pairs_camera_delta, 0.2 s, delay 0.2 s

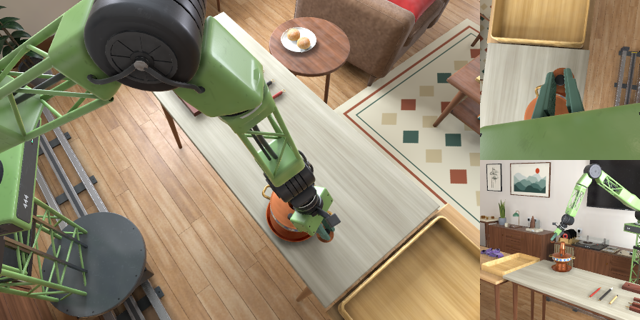R 236 197 878, 52 66 54, -55 74 -38, 16. Camera 1109, -3 -47 -88

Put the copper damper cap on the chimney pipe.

position x=-33 y=-91 z=-12 rotation rx=+0.0 ry=-1.7 rz=-2.8 grip=-16
